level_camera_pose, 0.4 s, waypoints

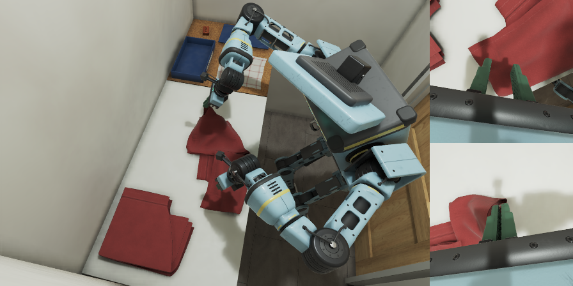R -34 889 746, -48 86 15, 15 -9 98, 3. L 38 938 396, -29 95 14, 82 18 54, 33. Base. Camera 1059, 0 85 52, 100 0 0
R492722436452586515515491598003 L509734349471595514582518554033 B500500500

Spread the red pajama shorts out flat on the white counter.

R492722436452586515515491598001 L501738354474596511567509574033
